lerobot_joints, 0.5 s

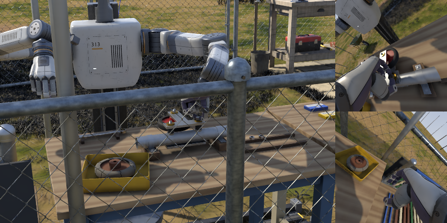R joints 99 47 -80 101 -111 82 -127, 609 -206 223, 0 0 -100, 100 0 0, 45, tips 15 17 124, 24 76 126, 6 77 125, -10 40 66, -21 39 59. L joints 94 32 -100 52 125 -112 -131, 577 271 101, 1 0 -100, 90 43 0, 4, tips 19 -33 106, 18 -60 108, 7 -44 63, -10 -42 56, -22 -42 51. Torso joints 594. Base. Camera 2090 -86 651, -94 16 -31, 17 98 -2
{"right_j1.pos": 98.6, "right_j2.pos": 47.4, "right_j3.pos": -80.3, "right_j4.pos": 100.9, "right_j5.pos": -111.0, "right_j6.pos": 82.5, "right_j7.pos": -126.6, "right_grip.pos": 47, "right_thumb_x.pos": 14.7, "right_thumb_y.pos": 16.8, "right_thumb_z.pos": 124.1, "right_index_x.pos": 23.7, "right_index_y.pos": 76.2, "right_index_z.pos": 125.6, "right_middle_x.pos": 6.2, "right_middle_y.pos": 76.7, "right_middle_z.pos": 124.9, "right_ring_x.pos": -9.8, "right_ring_y.pos": 40.0, "right_ring_z.pos": 65.9, "right_little_x.pos": -21.3, "right_little_y.pos": 38.8, "right_little_z.pos": 59.3, "left_j1.pos": 94.3, "left_j2.pos": 32.1, "left_j3.pos": -99.6, "left_j4.pos": 51.7, "left_j5.pos": 124.5, "left_j6.pos": -112.0, "left_j7.pos": -131.2, "left_grip.pos": 4, "left_thumb_x.pos": 18.8, "left_thumb_y.pos": -33.1, "left_thumb_z.pos": 106.1, "left_index_x.pos": 18.0, "left_index_y.pos": -60.2, "left_index_z.pos": 107.8, "left_middle_x.pos": 6.7, "left_middle_y.pos": -44.3, "left_middle_z.pos": 63.1, "left_ring_x.pos": -9.9, "left_ring_y.pos": -41.9, "left_ring_z.pos": 56.0, "left_little_x.pos": -22.0, "left_little_y.pos": -41.8, "left_little_z.pos": 50.7, "t1.pos": 594.2, "forward.pos": 0.0, "left.pos": 0.0, "turn_left.pos": 0.0}

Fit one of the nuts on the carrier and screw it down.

{"right_j1.pos": 98.6, "right_j2.pos": 47.4, "right_j3.pos": -80.3, "right_j4.pos": 100.8, "right_j5.pos": -111.0, "right_j6.pos": 82.4, "right_j7.pos": -126.6, "right_grip.pos": 46, "right_thumb_x.pos": 14.8, "right_thumb_y.pos": 16.9, "right_thumb_z.pos": 124.2, "right_index_x.pos": 23.7, "right_index_y.pos": 76.2, "right_index_z.pos": 125.6, "right_middle_x.pos": 6.3, "right_middle_y.pos": 76.6, "right_middle_z.pos": 124.9, "right_ring_x.pos": -9.8, "right_ring_y.pos": 40.1, "right_ring_z.pos": 65.2, "right_little_x.pos": -21.0, "right_little_y.pos": 38.9, "right_little_z.pos": 58.5, "left_j1.pos": 101.9, "left_j2.pos": 25.2, "left_j3.pos": -116.5, "left_j4.pos": 56.3, "left_j5.pos": 118.0, "left_j6.pos": -115.1, "left_j7.pos": -168.9, "left_grip.pos": 0, "left_thumb_x.pos": 17.6, "left_thumb_y.pos": -39.0, "left_thumb_z.pos": 102.9, "left_index_x.pos": 19.1, "left_index_y.pos": -53.0, "left_index_z.pos": 104.6, "left_middle_x.pos": 6.8, "left_middle_y.pos": -44.3, "left_middle_z.pos": 63.0, "left_ring_x.pos": -10.0, "left_ring_y.pos": -42.1, "left_ring_z.pos": 55.8, "left_little_x.pos": -21.7, "left_little_y.pos": -41.8, "left_little_z.pos": 50.5, "t1.pos": 594.2, "forward.pos": 0.0, "left.pos": 0.1, "turn_left.pos": 0.0}
